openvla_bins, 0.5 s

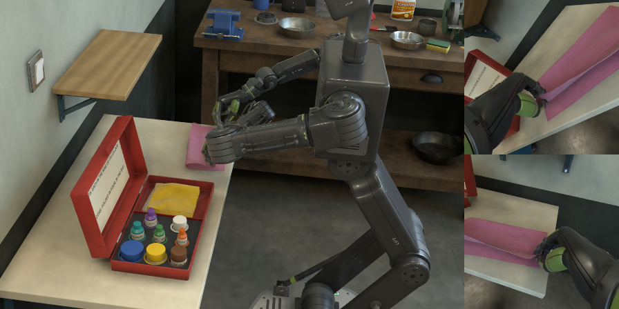R -36 -105 2231, -28 96 6, -96 -28 3, 0, tips 15 42 123, 25 52 125, 5 53 124, -10 43 56, -22 42 51. L -57 20 2029, -24 89 38, 97 24 3, 0, tips 16 -45 122, 24 -55 125, 6 -54 124, -10 -43 56, -22 -42 51. Base. Camera 1965, 5 -85 -53

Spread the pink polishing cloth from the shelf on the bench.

129 129 128 128 128 128 0 127 116 133 129 136 130 129 135 131 128 128 131 127 128 129 130 129 128 128 128 128 0 127 139 133 128 122 130 128 122 130 128 129 131 129 129 132 128 128 128
